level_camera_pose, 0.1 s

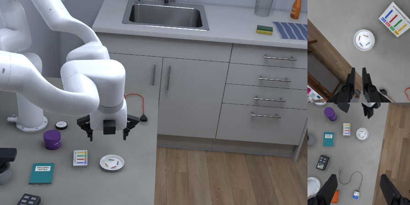R -82 698 975, -4 94 35, 99 -1 14, 89. L -74 825 1232, 28 95 -12, -70 29 66, 15. Camera 1787, 4 51 86, 100 -7 0
R479675494496594535599499514089 L482706558528595488430529566015

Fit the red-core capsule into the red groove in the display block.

L483719550516598493439516578009
